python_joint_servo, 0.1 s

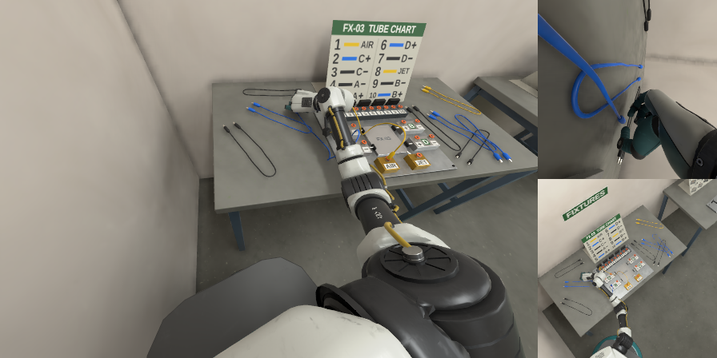R joints 43 39 76 62 -57 -95, 683 -483 17, 71 -35 -61, 44 90 0, 11, tips 17 29 106, 17 66 108, 7 44 74, -10 40 66, -21 39 59. Torso joints 208. Base. Head -27 48. Camera 142 -41 487, 46 -30 -84, -45 -89 7
arm.servo_j([0.744, 0.678, 1.325, 1.086, -0.996, -1.659])
arm.gripper.move(0.011)
arm.move_thumb(0.017, 0.029, 0.106)
arm.move_index(0.017, 0.066, 0.108)
arm.move_middle(0.007, 0.044, 0.074)
arm.move_ring(-0.010, 0.040, 0.066)
arm.move_little(-0.021, 0.039, 0.059)
torso.move(0.208)
base.move(0.000, 0.000, 0.000)
head.move(-0.469, 0.838)

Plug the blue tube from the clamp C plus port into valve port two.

arm.servo_j([0.741, 0.670, 1.307, 1.090, -0.984, -1.678])
arm.move_thumb(0.017, 0.028, 0.106)
arm.move_index(0.017, 0.065, 0.108)
arm.move_middle(0.007, 0.043, 0.073)
arm.move_ring(-0.010, 0.041, 0.066)
